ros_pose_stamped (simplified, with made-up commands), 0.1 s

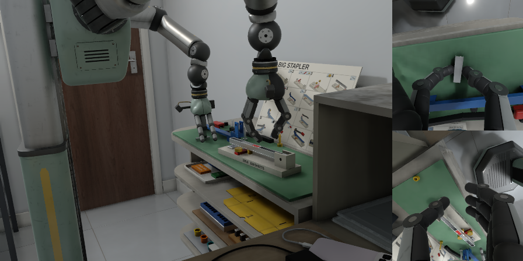R 425 -265 944, -1 0 -100, -97 23 1, 26, tips 0 -23 145, 23 21 147, 0 21 147, -23 21 147. L 406 256 808, 1 -3 -100, 6 100 -3, 12, tips 0 16 144, 23 -102 129, 0 -13 147, -23 -102 129. Base. Camera 30 -1125 1203, 24 94 -25, 96 -26 -6
right_pose: {position: {x: 0.4252, y: -0.2650, z: 0.9435}, orientation: {x: 0.619, y: -0.785, z: -0.002, w: 0.004}}
right_gripper: {position: 0.0257}
right_thumb: {thumb_x: 0.0000, thumb_y: -0.0226, thumb_z: 0.1447}
right_index: {index_x: 0.0230, index_y: 0.0207, index_z: 0.1468}
right_middle: {middle_x: 0.0000, middle_y: 0.0208, middle_z: 0.1468}
right_ring: {ring_x: -0.0230, ring_y: 0.0207, ring_z: 0.1466}
left_pose: {position: {x: 0.4060, y: 0.2563, z: 0.8083}, orientation: {x: 0.030, y: 0.999, z: -0.014, w: 0.005}}
left_gripper: {position: 0.0116}
left_thumb: {thumb_x: 0.0000, thumb_y: 0.0162, thumb_z: 0.1445}
left_index: {index_x: 0.0230, index_y: -0.1023, index_z: 0.1292}
left_middle: {middle_x: 0.0000, middle_y: -0.0131, middle_z: 0.1465}
left_ring: {ring_x: -0.0230, ring_y: -0.1023, ring_z: 0.1295}
base: {forward: 0.0000, left: 0.0000, turn_left: 0.000}

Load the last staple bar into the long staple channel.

right_pose: {position: {x: 0.4254, y: -0.2649, z: 0.9434}, orientation: {x: 0.619, y: -0.785, z: -0.002, w: 0.003}}
right_gripper: {position: 0.0255}
right_thumb: {thumb_x: 0.0000, thumb_y: -0.0230, thumb_z: 0.1447}
right_index: {index_x: 0.0230, index_y: 0.0205, index_z: 0.1467}
right_middle: {middle_x: 0.0000, middle_y: 0.0209, middle_z: 0.1468}
right_ring: {ring_x: -0.0230, ring_y: 0.0202, ring_z: 0.1466}
left_pose: {position: {x: 0.4059, y: 0.2565, z: 0.8083}, orientation: {x: 0.030, y: 0.999, z: -0.014, w: 0.005}}
left_gripper: {position: 0.0000}
left_thumb: {thumb_x: 0.0000, thumb_y: 0.0127, thumb_z: 0.1445}
left_index: {index_x: 0.0230, index_y: -0.1017, index_z: 0.1295}
left_middle: {middle_x: 0.0000, middle_y: -0.0088, middle_z: 0.1465}
left_ring: {ring_x: -0.0230, ring_y: -0.1026, ring_z: 0.1297}
base: {forward: -0.0001, left: 0.0000, turn_left: 0.000}
